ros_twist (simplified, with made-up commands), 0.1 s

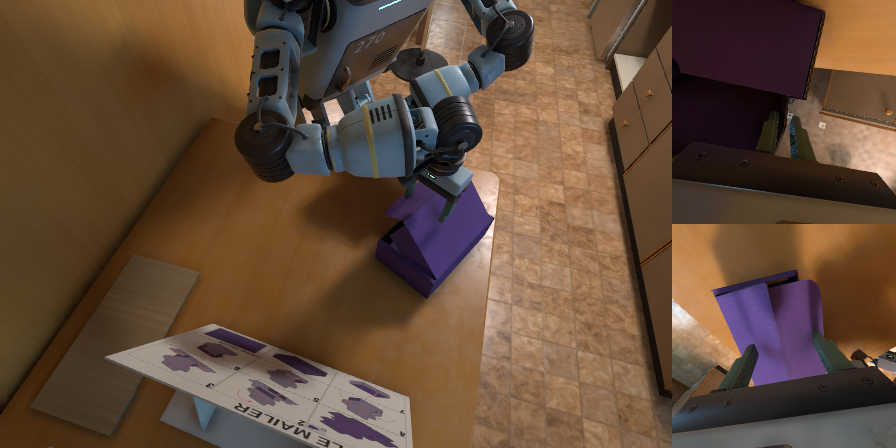R 501 -238 924, -2 0 -100, -99 -13 2, 76. L 480 -105 871, 95 11 -29, -11 99 1, 17. Base. Camera 752 -691 1544, -44 37 -82, 64 77 1

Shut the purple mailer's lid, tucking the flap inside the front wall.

right_twist: {linear: {x: 0.000, y: 0.000, z: 0.000}, angular: {x: 0.00, y: 0.00, z: 0.00}}
right_gripper: {position: 0.076}
left_twist: {linear: {x: -0.111, y: 0.000, z: 0.052}, angular: {x: 0.04, y: 0.09, z: 0.00}}
left_gripper: {position: 0.017}
cmd_vel: {linear: {x: 0.000, y: 0.000}, angular: {z: 0.00}}
